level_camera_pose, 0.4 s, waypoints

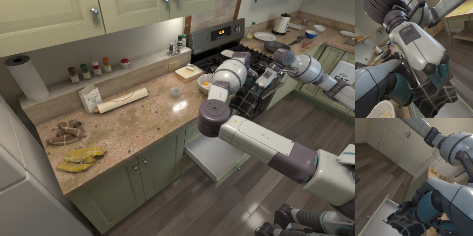R 512 679 889, -5 100 7, -81 0 -59, 0, tips 25 49 152, 30 71 153, 11 64 156. L 460 677 955, 0 100 1, -82 1 -58, 0, tips 23 -45 153, 32 -65 155, 4 -59 154. Base. Camera 1796, 3 71 71, 100 -4 0
R628670472495600507419500441000t500500500i500500500m500500500 L615669489500600501418501442000t500500500i500500500m500500500 B500500500

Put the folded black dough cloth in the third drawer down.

R628698472496600506419500441000t501531485i499484493m496485492 L615697489501600500419500442000t503465485i496525488m503509495
